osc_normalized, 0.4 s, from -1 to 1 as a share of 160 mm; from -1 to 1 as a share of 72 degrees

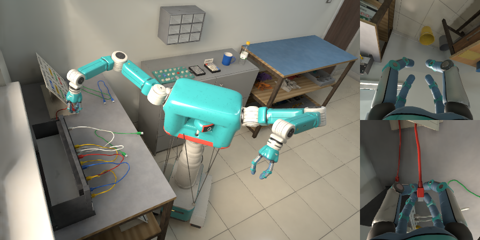R 241 -709 155, 12 -14 -98, 11 99 -12, 16, tips 0 -13 122, 16 0 122, 0 17 122, -13 0 122. L 480 294 324, 53 -21 -82, -31 86 -42, 36, tips 0 24 123, 25 0 123, 0 -25 123, -25 0 123. Base. Camera 1240 7 1164, -75 -8 -66, -23 96 14

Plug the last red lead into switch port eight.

[-0.029, 0.030, 0.010, -0.004, -0.011, -0.025, 0.98, 0.000, 0.000, 0.000, 0.000, 0.000, -0.006, 0.000, 0.000, 0.000, 0.000, 0.000, 0.000, 0.000, 0.000, 0.000, 0.000, 0.000, 0.000, 0.43, 0.000, 0.000, 0.000, 0.000, 0.000, 0.000, 0.000, 0.000, 0.000, 0.000, 0.000, 0.000, 0.000, 0.000, 0.000]
